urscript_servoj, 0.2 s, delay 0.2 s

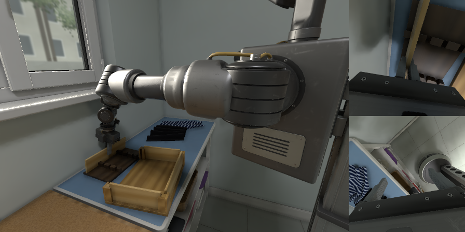R joints 135 64 -132 124 -79 15 55, 399 -437 211, 0 0 -100, -100 0 0, 110. L joints 92 14 -125 45 -60 16 -120, 716 289 56, 17 7 -98, -91 -36 -18, 8. Torso joints 704. Base. Camera -36 549 456, 68 -67 -29, -70 -71 -2
servoj([2.3547, 1.1124, -2.3008, 2.1711, -1.3855, 0.2608, 0.9623]) # right
rq_move(0) # right
servoj([1.6064, 0.2377, -2.1781, 0.7918, -1.0411, 0.2751, -2.0911]) # left
rq_move(237) # left
set_torso([0.704])
set_base([0.000, 0.000, 0.0000])

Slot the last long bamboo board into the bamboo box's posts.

servoj([2.3556, 1.1129, -2.3007, 2.1721, -1.3860, 0.2609, 0.9628]) # right
servoj([1.7569, 0.3296, -2.1048, 1.0448, -1.1532, 0.2169, -1.9984]) # left
rq_move(255) # left
set_base([0.000, 0.000, -0.0001])
